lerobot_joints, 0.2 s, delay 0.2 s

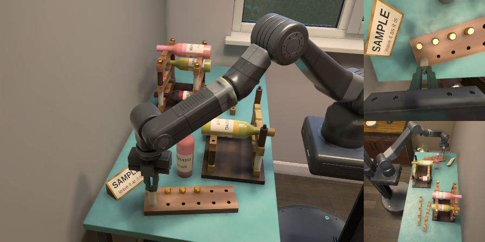R joints -36 66 47 0 67 -56, 651 357 98, 0 0 -100, -100 -4 0, 10. Torso joints 485. Base. Camera 452 985 757, 15 -82 -55, -98 -19 1
{"j1.pos": -36.5, "j2.pos": 65.9, "j3.pos": 46.7, "j4.pos": 0.0, "j5.pos": 67.4, "j6.pos": -55.9, "grip.pos": 9, "t1.pos": 485.3, "forward.pos": 0.0, "left.pos": 0.0, "turn_left.pos": 0.0}

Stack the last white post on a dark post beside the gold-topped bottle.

{"j1.pos": -36.5, "j2.pos": 65.0, "j3.pos": 46.6, "j4.pos": 0.0, "j5.pos": 68.3, "j6.pos": -55.9, "grip.pos": 0, "t1.pos": 485.4, "forward.pos": -0.1, "left.pos": 0.2, "turn_left.pos": 0.0}
